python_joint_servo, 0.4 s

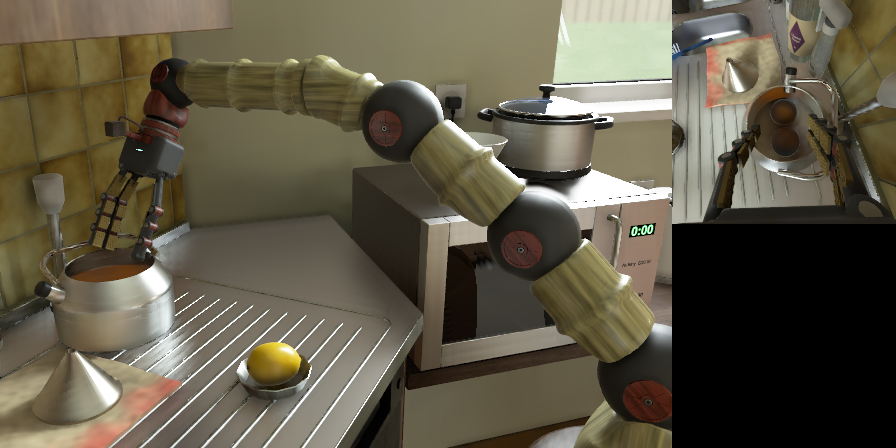R joints 2 47 -2 47 31 87 92, 812 121 137, 4 51 -86, 100 -9 -1, 76. Torso joints 42. Camera 53 769 505, 46 -82 -34, -87 -49 0
arm.servo_j([0.029, 0.813, -0.029, 0.822, 0.542, 1.512, 1.601])
arm.gripper.move(0.076)
torso.move(0.042)

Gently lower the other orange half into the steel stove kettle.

arm.servo_j([0.179, 0.827, -0.030, 0.805, 0.745, 1.617, 1.483])
arm.gripper.move(0.100)
